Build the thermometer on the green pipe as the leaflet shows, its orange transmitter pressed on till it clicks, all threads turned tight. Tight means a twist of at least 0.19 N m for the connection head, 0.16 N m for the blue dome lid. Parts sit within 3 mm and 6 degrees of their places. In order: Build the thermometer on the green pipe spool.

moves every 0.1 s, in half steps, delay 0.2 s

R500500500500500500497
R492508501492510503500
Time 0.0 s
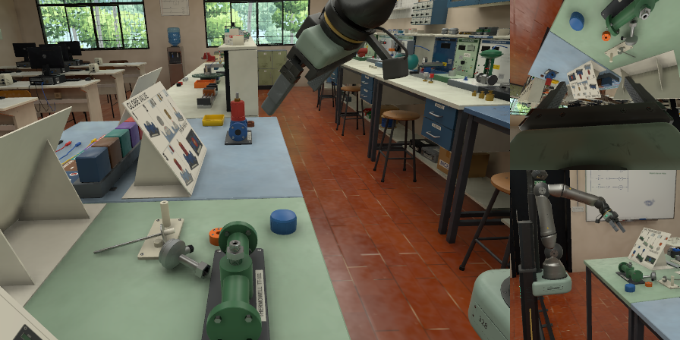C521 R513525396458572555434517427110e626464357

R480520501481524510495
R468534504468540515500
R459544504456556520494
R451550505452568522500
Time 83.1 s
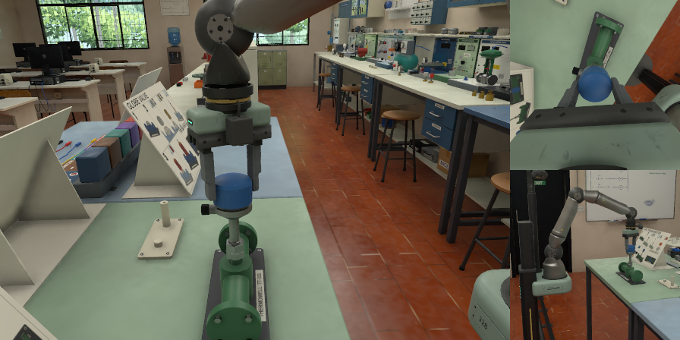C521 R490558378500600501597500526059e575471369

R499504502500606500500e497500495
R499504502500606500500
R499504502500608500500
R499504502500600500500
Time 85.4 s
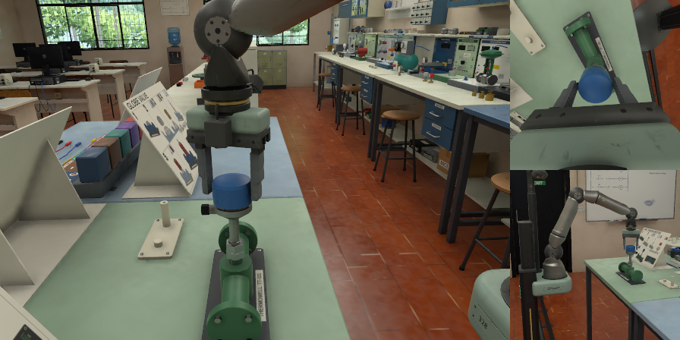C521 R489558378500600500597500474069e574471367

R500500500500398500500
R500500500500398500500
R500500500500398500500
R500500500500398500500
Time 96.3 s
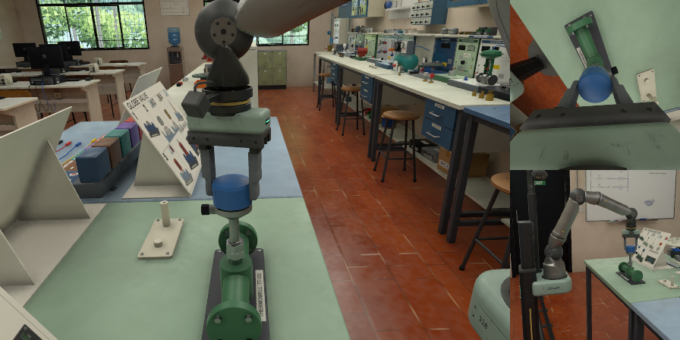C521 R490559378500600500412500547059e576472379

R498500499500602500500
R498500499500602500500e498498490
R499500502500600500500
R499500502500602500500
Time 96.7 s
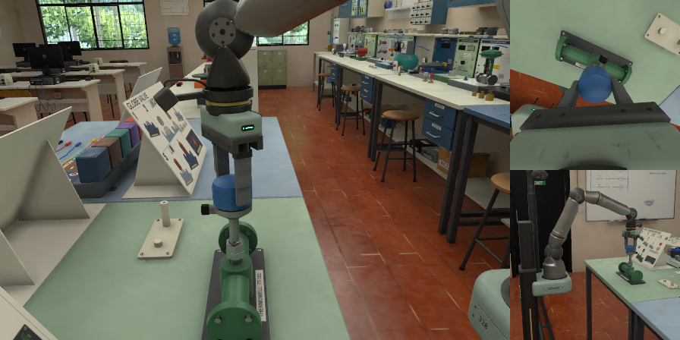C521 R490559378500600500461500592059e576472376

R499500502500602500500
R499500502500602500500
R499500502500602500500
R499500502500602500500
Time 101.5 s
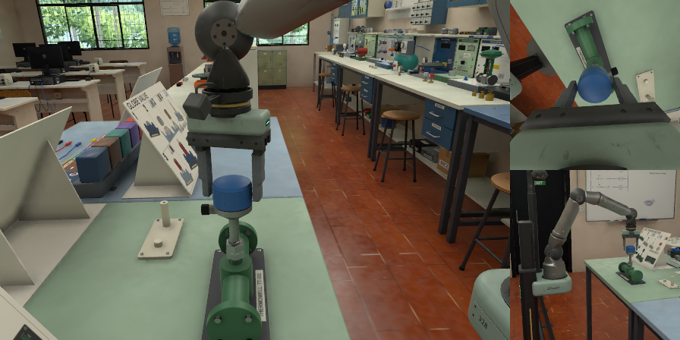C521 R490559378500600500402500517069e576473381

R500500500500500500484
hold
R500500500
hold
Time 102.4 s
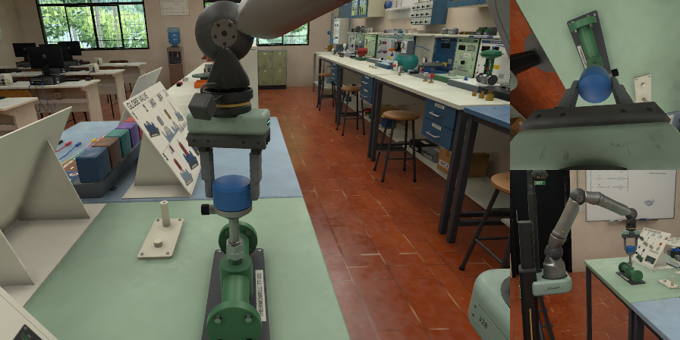C521 R490559378500600500404500526059e576473380

R500500500500606500500
R500500500500606500500
R499500502500606500500
R499500502500606500500e499500492
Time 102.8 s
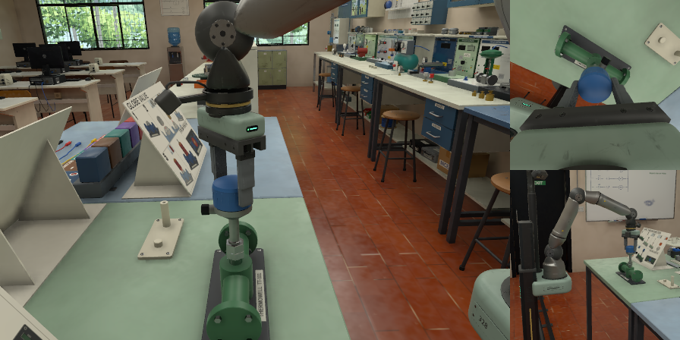C521 R490559378500600500450500587059e575472376

R499500502500606500500
R499500502500606500500
R499500502500606500500
R499500502500606500500
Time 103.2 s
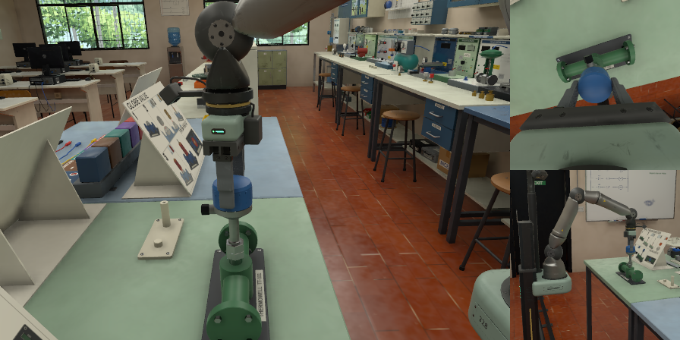C521 R490559378500600500528500596059e575471373

R499500502500606500500
R499500502500606500500
R499500502500606500500
R500500503500606500500
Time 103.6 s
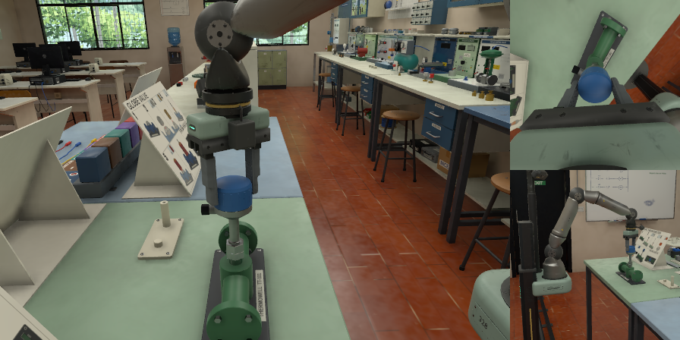C521 R490559378500600500589500546059e575471370

R500500503500606500500
R500500503500604500500
R500500503500588500500
R500500503500568500500e501500498
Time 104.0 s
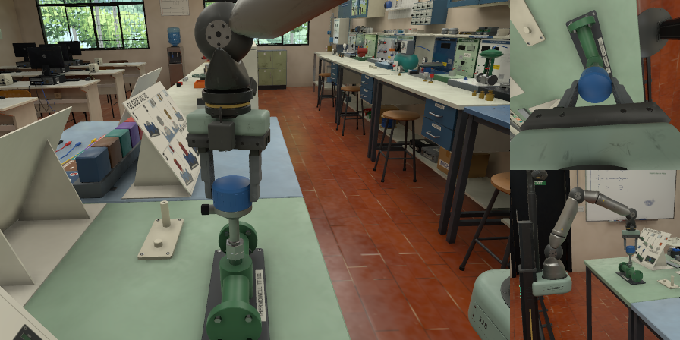C521 R490559378500600500595500468059e574471366

R500500503500558500500
R502500501500556500500
R498500499500556500500
R499500502501554498500
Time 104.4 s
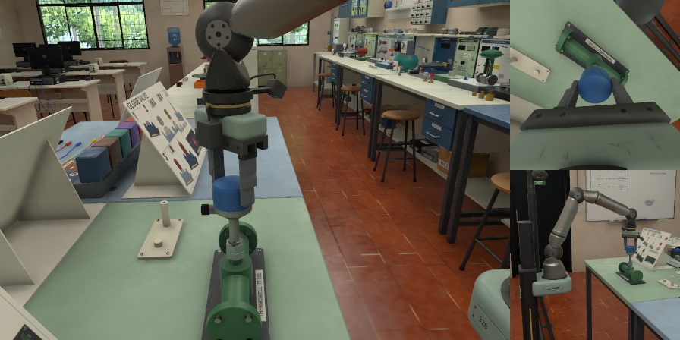C521 R490559378500600499563500422059e574471365

R499500502501538498500
R500500500500516500500
hold
hold
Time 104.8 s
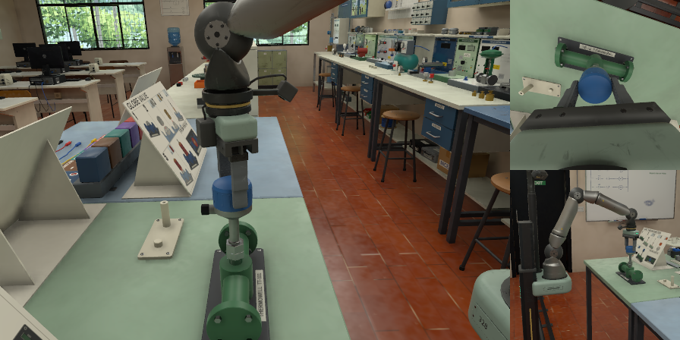C521 R490559378501600500532500405060e574471364

R497500500500502500514
hold
hold
hold
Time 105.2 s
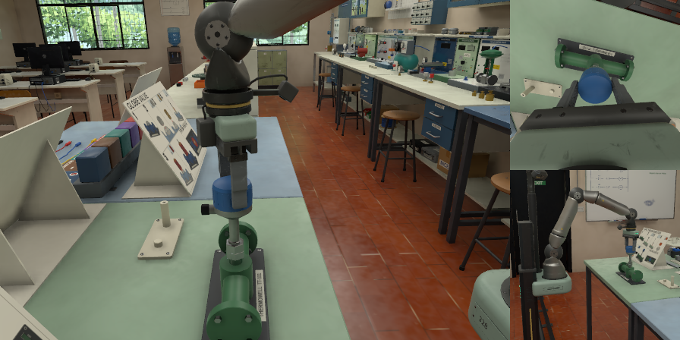C521 R490559378500600500531500405073e574471364

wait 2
R500476500500500500504
R503450500500498503513
R513428498502486513500
R521418497506472524509
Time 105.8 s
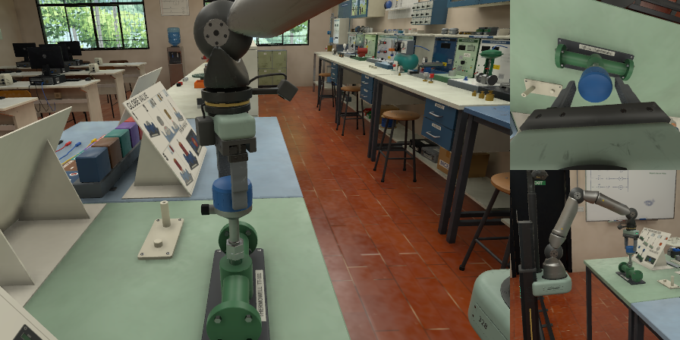C521 R489557378500600500530500405078e574471364

R531420495511462533500
R534432495514458536504
R528450495514464530500
R518466497510474522500
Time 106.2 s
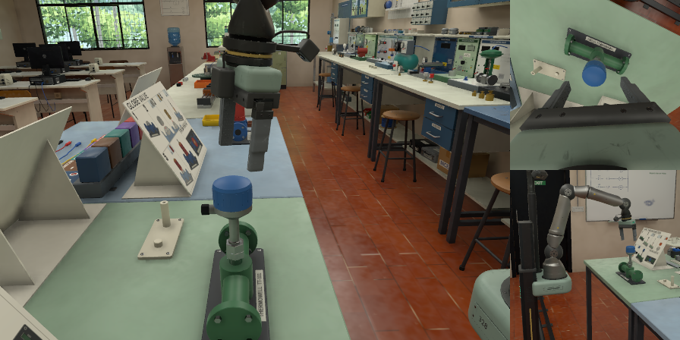C521 R494541378483599503547511412095e591465362

R508482499505486510500
hold
R500500500500500500500
hold
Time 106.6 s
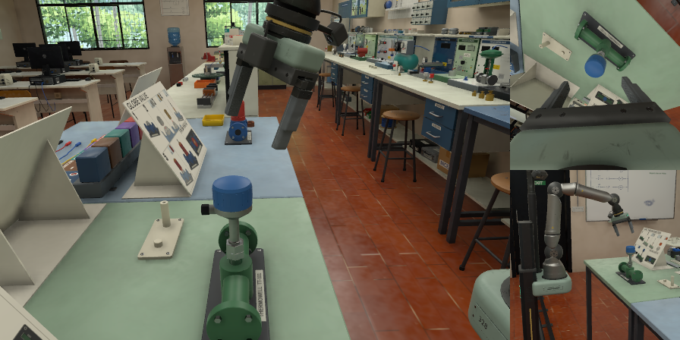C521 R498533377466594505561526425099e606463360

hold
hold
hold
hold
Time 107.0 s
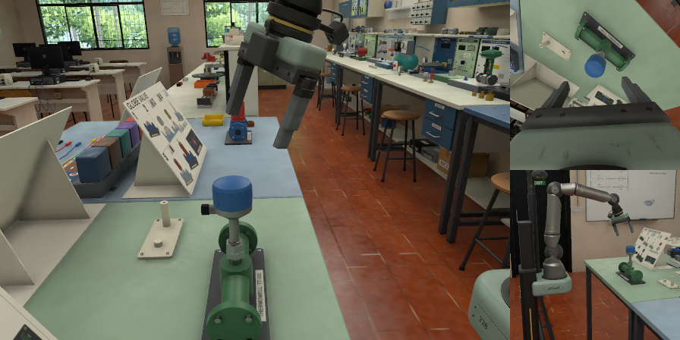C521 R498533377466594505561526425099e606463360

hold
hold
hold
hold
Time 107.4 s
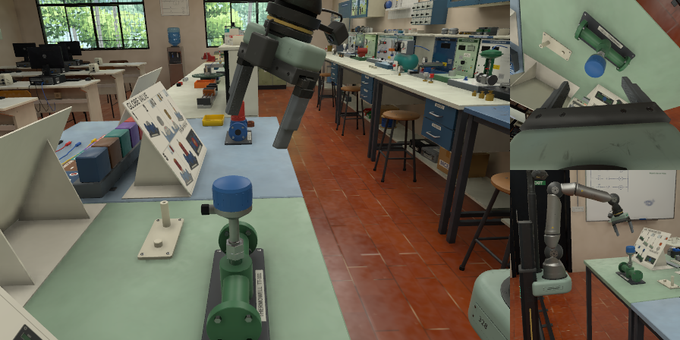C521 R498533377466594505561526425099e606463360

hold
hold
hold
hold
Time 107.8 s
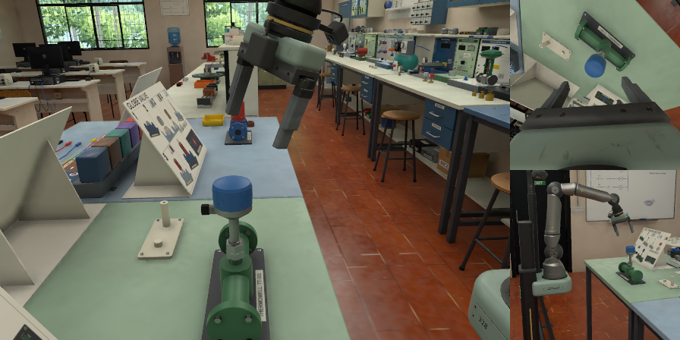C521 R498533377466594505561526425099e606463360

done
